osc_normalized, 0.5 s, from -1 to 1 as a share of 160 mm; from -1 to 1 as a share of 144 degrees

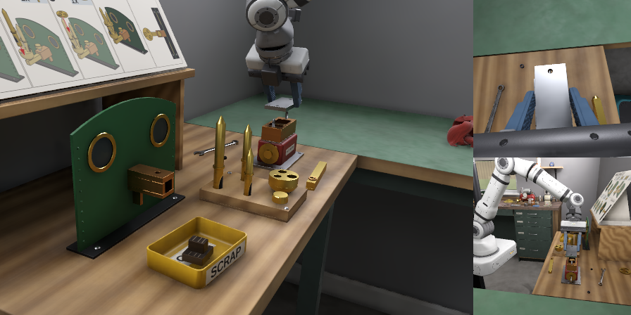R 623 -76 957, 8 -58 -81, -99 -16 1, 46. Camera 206 720 1132, 52 -79 -33, -82 -57 6

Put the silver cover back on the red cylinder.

[0.013, 0.008, -0.054, 0.000, 0.000, 0.000, 0.35]
